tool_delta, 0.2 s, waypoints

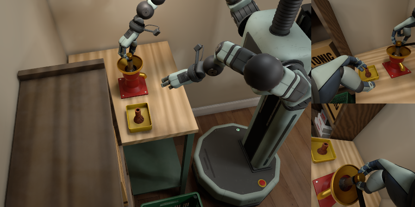R -127 829 918, 0 100 -1, -83 -1 -55, 18, tips 7 26 103, 21 55 105, 5 57 105, -9 34 52. L 45 809 749, -24 82 51, 91 1 41, 42, tips 13 -12 104, 20 -66 105, 5 -66 105, -9 -34 55. Base. Camera 1833, -1 78 62, 100 2 0

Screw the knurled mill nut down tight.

R499501500500499545484t511528488i497485494m500484493r500500498 L500499500t500500500i500500500m500500500r500500500 B500500500
